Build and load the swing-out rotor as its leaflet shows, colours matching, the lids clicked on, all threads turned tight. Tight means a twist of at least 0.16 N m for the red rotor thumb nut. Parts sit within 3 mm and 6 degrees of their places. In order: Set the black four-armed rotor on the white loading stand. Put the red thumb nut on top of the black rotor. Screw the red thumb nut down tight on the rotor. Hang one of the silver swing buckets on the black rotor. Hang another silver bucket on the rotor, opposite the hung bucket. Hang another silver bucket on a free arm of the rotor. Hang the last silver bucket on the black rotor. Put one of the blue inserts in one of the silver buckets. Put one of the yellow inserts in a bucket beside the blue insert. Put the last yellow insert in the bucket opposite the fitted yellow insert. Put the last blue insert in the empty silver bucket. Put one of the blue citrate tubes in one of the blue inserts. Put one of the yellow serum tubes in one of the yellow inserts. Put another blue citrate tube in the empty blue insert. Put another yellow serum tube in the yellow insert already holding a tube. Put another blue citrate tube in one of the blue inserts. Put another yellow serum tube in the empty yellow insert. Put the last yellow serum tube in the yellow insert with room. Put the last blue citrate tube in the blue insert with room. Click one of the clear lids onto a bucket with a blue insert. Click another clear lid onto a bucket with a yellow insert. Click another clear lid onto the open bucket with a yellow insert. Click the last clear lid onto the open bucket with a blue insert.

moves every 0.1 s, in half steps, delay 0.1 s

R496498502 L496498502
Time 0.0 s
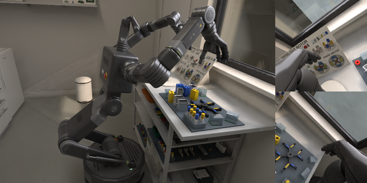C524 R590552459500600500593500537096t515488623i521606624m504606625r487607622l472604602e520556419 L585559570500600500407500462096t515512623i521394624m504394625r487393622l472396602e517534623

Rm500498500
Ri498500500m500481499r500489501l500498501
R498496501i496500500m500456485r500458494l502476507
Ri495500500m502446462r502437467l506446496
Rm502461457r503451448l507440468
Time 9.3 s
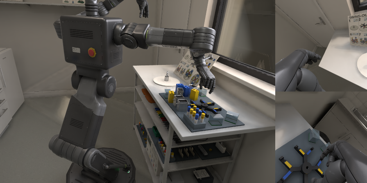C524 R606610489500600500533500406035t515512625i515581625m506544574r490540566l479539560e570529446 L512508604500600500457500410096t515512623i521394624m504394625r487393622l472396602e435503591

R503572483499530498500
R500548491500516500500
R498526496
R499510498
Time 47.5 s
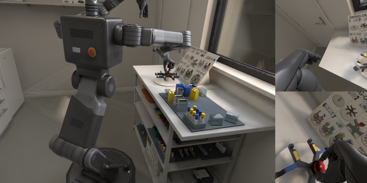C524 R566612603499600501581500559011t511529624i516566625m507545563r490542557l478541551e567536516 L512508604500600500457500410096t515512623i521394624m504394625r487393622l472396602e435503591

hold
hold
hold
hold
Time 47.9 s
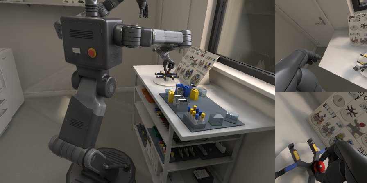C524 R566612603499600501579500561011t512529624i516566625m507545563r490542556l478541551e567536515 L512508604500600500457500410096t515512623i521394624m504394625r487393622l472396602e435503591

Rt507521493i503479493
Rt502505499i501495499
Rt500499500i500501500
Rt500498500i499501500
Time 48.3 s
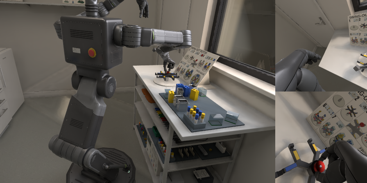C524 R566612603499600501579500561013t511528624i516568625m507545563r490542556l478541551e567536515 L512508604500600500457500410096t515512623i521394624m504394625r487393622l472396602e435503591

Rt500498500i499501500
Rt501498500i500501500
Rt501492500i500506500m500499503r500499502l500499502
Rt502493500i500507499m500499506r500497503l500499504
Rt502495501i499504500m500500506r500499506l500499503
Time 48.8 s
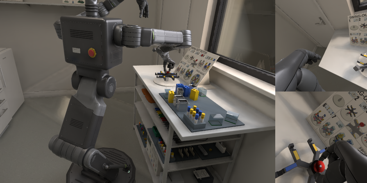C524 R566612603499600501579500561021t512522624i516573626m507544565r490542557l478541552e567536515 L512508604500600500457500410096t515512623i521394624m504394625r487393622l472396602e435503591

Rt502499500i499500500m500500506r500499504l501499505
R497494499t502500500i500498500m500500505
R497482499r500500502l501499504
R497470499r500500502l500500502
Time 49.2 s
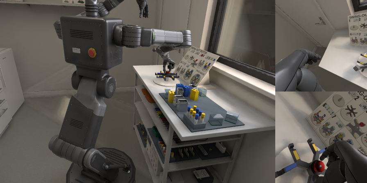C524 R566611603499600501579500561024t515520624i515574625m507544573r490540562l479539558e567535515 L512508604500600500457500410096t515512623i521394624m504394625r487393622l472396602e435503591

R497468499m500500501r500500502l500500501
R498476496500502500500t500495500i500505500r500500502
R501486484500504500500t500493500i500506500r500500502
R502494465500510500500
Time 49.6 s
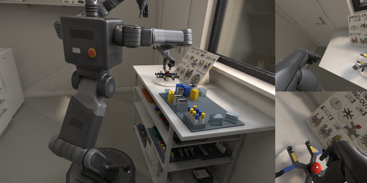C524 R566607602499600501580500560028t515517624i515577625m507544574r490540565l479539559e568533514 L512508604500600500457500410096t515512623i521394624m504394625r487393622l472396602e435503591

R507496434499518498500
R509498403499526498500
R514498374500534500500
R517498357500540500500
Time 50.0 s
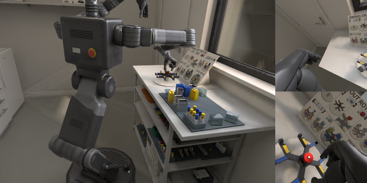C524 R568606588500600501587500549034t515513624i515580625m507544574r490540566l479539559e573533501 L512508604500600500457500410096t515512623i521394624m504394625r487393622l472396602e435503591

R518498350497542499500e522498399
R517502348497542499500e515496398
R516506346498542501500e509492394
R517512348498542501500
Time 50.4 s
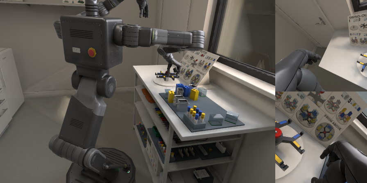C524 R572607558500600501597499522034t515513624i515580625m507544574r490540566l479539559e576533480 L512508604500600500457500410096t515512623i521394624m504394625r487393622l472396602e435503591

R518512354498540501500
R514512369497536499500
R510510396497530499500
R507508427498522501500
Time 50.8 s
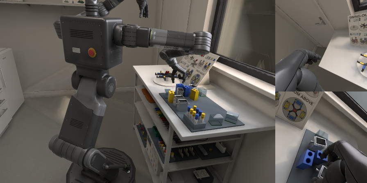C524 R575609530500600500600500496034t515513624i515580625m507544574r490540566l479539559e575533461 L512508604500600500457500410096t515512623i521394624m504394625r487393622l472396602e435503591

R504506460498512501500
R500504482
hold
R497498499
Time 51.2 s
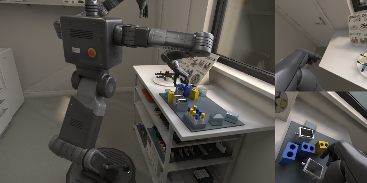C524 R576611523500600500599500488034t515513624i515580625m507544574r490540566l479539559e574533457 L512508604500600500457500410096t515512623i521394624m504394625r487393622l472396602e435503591

hold
hold
R497502499
R498506501
R498516501
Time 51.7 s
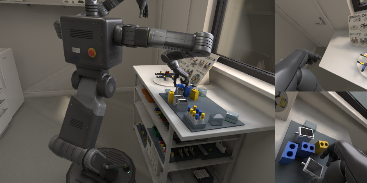C524 R576612523500600499599500488034t515513624i515580625m507544574r490540566l479539559e574533457 L512508604500600500457500410096t515512623i521394624m504394625r487393622l472396602e435503591

R497524499t500504500i500498500
R497530499t500506500i500495500
R497530499
R497522499t500504500i500496500
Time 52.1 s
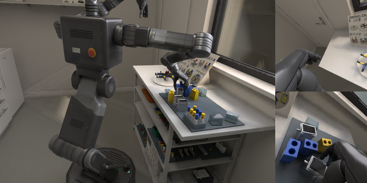C524 R576617523500600499599500488027t515518624i515576625m507544574r490540566l479539559e574534460 L512508604500600500457500410096t515512623i521394624m504394625r487393622l472396602e435503591

R497514499t500503500i500496500
Rt500503500i500496500
Rt500503500i500496500
Rt500503500i500496500
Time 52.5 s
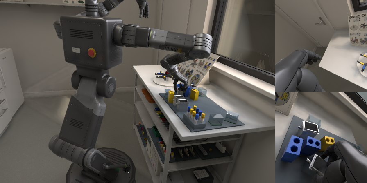C524 R576620523500600499599500488021t515521624i515571625m507544574r490540566l479539559e575535461 L512508604500600500457500410096t515512623i521394624m504394625r487393622l472396602e435503591

Rt500503500i500501500
Rt500500501i500499500
R497490499t500505499i500493499m500500499r500500499l500500499
R497478499t501511498i501488498m500500497r500500497l500500497
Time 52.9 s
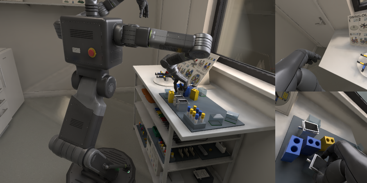C524 R576619523500600499599500488019t515523624i515570625m507544573r490540565l478539559e574535460 L512508604500600500457500410096t515512623i521394624m504394625r487393622l472396602e435503591

R498452501t501514497i502486497l501500497
R497424504m500500497r500500497
R490400516t501514497i502486497m500500497r500500497l501501498
R483392538500498500500m500500497r500500497l501501498e505478511
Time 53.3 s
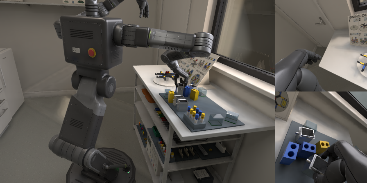C524 R576606524500600499599500488018t515524624i516569625m507544570r490540562l479540556e574532457 L512508604500600500457500410096t515512623i521394624m504394625r487393622l472396602e435503591

R471402566500496500500m500500497r500500497l500500498e512480554
R461424596500492500500i501486496m500500497r500500497l500500498e516480597
R452454617500492500500
R450476631500492500500m500500497r500501498l500501498
